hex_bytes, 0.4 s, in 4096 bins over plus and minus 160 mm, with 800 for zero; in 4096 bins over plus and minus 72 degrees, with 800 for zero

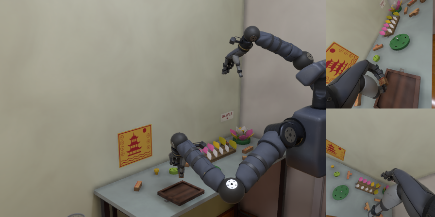R 337 289 1739, 0 100 0, -54 0 84, 96, tips 15 -12 123, 21 106 124, 4 106 125, -13 107 122, -28 104 102. L 72 712 1511, -1 100 0, 1 0 -100, 18, tips 15 -31 124, 24 -64 125, 6 -64 125, -10 -43 56, -22 -42 51. Base. Camera 1509, 0 26 97, 100 2 0

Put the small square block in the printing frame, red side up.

800800800800800800000800800800800800800800800800800800800800800800A2B8508837FF802C19F74800800800800800800800800800800800800800800800800800800
